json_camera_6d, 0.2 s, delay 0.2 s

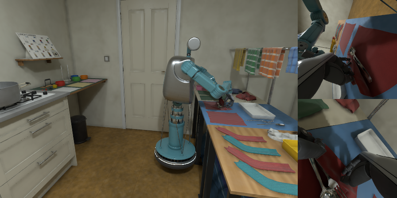R 756 69 1585, -37 90 25, 93 34 16, 6, tips 16 34 125, 21 54 126, 4 57 125. L 739 -12 1682, 49 86 17, 12 -26 96, 0, tips 14 -39 125, 23 -48 125, 5 -49 125. Base. Camera 1322, 0 -96 -29
{"right": {"position": [0.756, 0.069, 1.585], "rotation": [-0.057, -0.290, 0.955, 0.928, 0.337, 0.157], "gripper": 0.006, "thumb": [0.016, 0.034, 0.125], "index": [0.021, 0.054, 0.126], "middle": [0.004, 0.057, 0.125]}, "left": {"position": [0.739, -0.012, 1.682], "rotation": [-0.864, 0.449, 0.229, 0.121, -0.256, 0.959], "gripper": 0.000, "thumb": [0.014, -0.039, 0.125], "index": [0.023, -0.048, 0.125], "middle": [0.005, -0.049, 0.125]}, "base": [0.000, 0.000, 0.000]}

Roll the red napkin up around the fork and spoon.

{"right": {"position": [0.759, 0.071, 1.586], "rotation": [-0.057, -0.284, 0.957, 0.939, 0.310, 0.147], "gripper": 0.000, "thumb": [0.015, 0.044, 0.125], "index": [0.021, 0.047, 0.125], "middle": [0.004, 0.049, 0.126]}, "left": {"position": [0.739, -0.012, 1.682], "rotation": [-0.864, 0.449, 0.229, 0.121, -0.256, 0.959], "gripper": 0.000, "thumb": [0.017, -0.061, 0.117], "index": [0.019, -0.035, 0.120], "middle": [0.005, -0.043, 0.122]}, "base": [0.000, 0.000, 0.000]}
